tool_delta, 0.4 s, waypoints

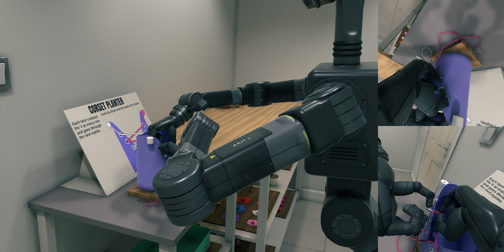R -90 363 1052, -11 90 -41, -84 -31 -45, 0, tips 17 36 106, 19 52 108, 7 45 63, -11 43 56, -22 42 51. L -73 361 1039, -77 16 62, -46 -82 -36, 7, tips 18 -31 106, 18 -63 108, 7 -44 74, -10 -40 66, -21 -39 60. Base. Camera 500, 0 25 97, 100 -1 0

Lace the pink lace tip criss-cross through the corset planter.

R500500500t501505498i501495497m500500501r500500500l500500500 L500500500500500500493t500495500i501507500m500500499r500500500l500500500
